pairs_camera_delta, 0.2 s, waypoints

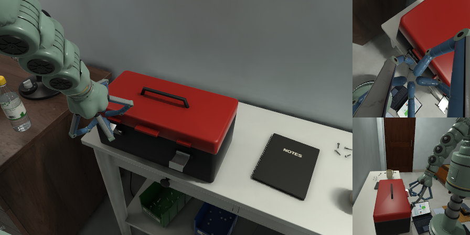R -192 14 804, 8 39 92, 90 36 -23, 9, tips 0 -1 192, 15 -5 133, 9 13 133, -9 13 133, -15 -5 133. Camera 703, -1 -75 -67

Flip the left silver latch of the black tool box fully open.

position x=+4 y=-12 z=+3 rotation rx=-0.1 ry=+0.0 rz=+0.1 thumb thumb_x=+0 thumb_y=+0 thumb_z=-1 index index_x=+0 index_y=+0 index_z=+0 middle middle_x=+0 middle_y=+0 middle_z=+0 ring ring_x=+0 ring_y=+0 ring_z=+0 little little_x=+0 little_y=+0 little_z=+0
